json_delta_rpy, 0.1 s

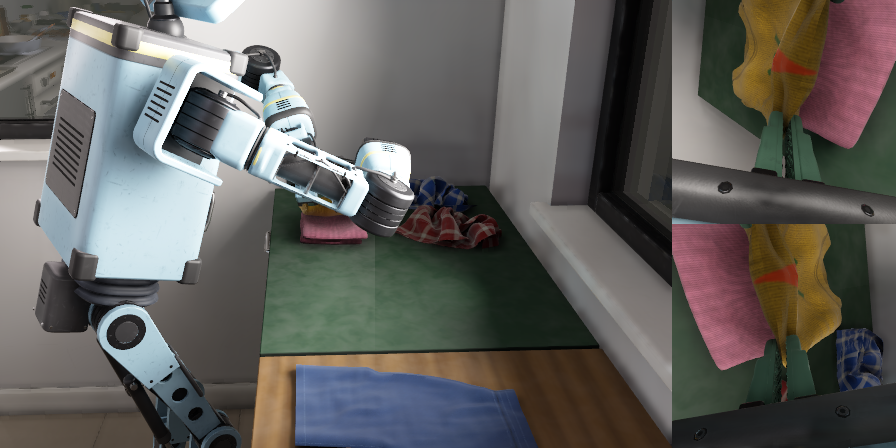R 509 -22 913, 20 64 -74, 37 65 67, 7. L 414 39 912, 44 51 -73, -36 -65 -67, 5. Base. Camera -440 -1405 1533, 50 78 -38, 84 -54 0

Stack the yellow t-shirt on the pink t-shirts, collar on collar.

{"right": {"position": {"x": -1.6, "y": -2.6, "z": -5.6}, "rotation": {"roll": 0.5, "pitch": -0.4, "yaw": 0.0}}, "left": {"position": {"x": -1.8, "y": -2.9, "z": -6.0}, "rotation": {"roll": 0.5, "pitch": -0.3, "yaw": 0.0}, "grip": 0.00}}
